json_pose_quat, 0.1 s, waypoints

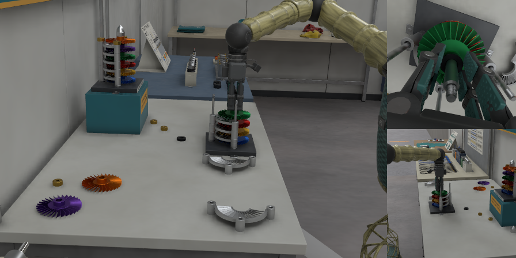R 607 -296 157, 0 0 -100, -5 100 0, 30. Base. Camera 637 1351 579, 6 -95 -30, -100 -8 3
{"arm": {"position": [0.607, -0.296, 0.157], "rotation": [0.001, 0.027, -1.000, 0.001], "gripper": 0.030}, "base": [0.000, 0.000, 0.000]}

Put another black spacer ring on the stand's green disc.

{"arm": {"rotation": [0.000, 0.027, -1.000, 0.004], "gripper": 0.047}}
